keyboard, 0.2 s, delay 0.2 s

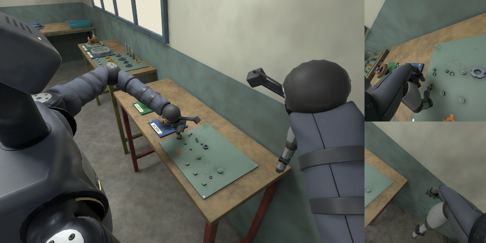R 247 316 303, 0 100 0, 83 0 56, 96, tips 15 -12 123, 21 106 124, 4 106 125, -13 107 122, -28 104 102. L -7 643 756, -2 100 0, -25 -1 -97, 15, tips 17 -26 107, 18 -68 108, 6 -43 74, -10 -40 66, -21 -39 59. Base. Camera 672, 0 60 80, 100 0 0

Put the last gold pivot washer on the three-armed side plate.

L> d5 f4 w2 k1 j9
